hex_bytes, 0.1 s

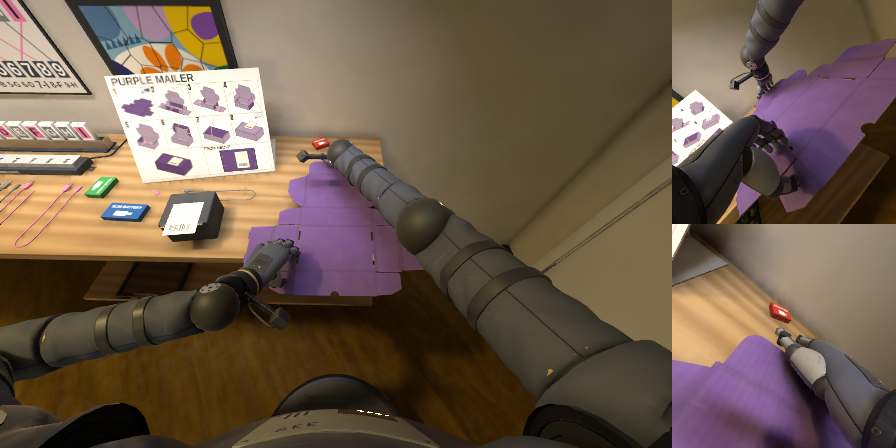R 2 563 649, 1 99 14, 1 -14 99, 0, tips 64 95 80, 23 80 105, 5 84 111, -14 78 105, -40 123 85. L -115 545 290, 14 94 32, -36 34 -87, 49, tips 15 -15 124, 21 -79 125, 4 -79 125, -12 -80 122, -27 -81 109. Base. Head 0 52. Camera 1363, 0 79 62, 100 0 0

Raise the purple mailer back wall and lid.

8057EA7FB800800800FFF80080080080080080080080080080080080080080080080080080080080080079A800800800800800800800800800800800800800800800800800800800800
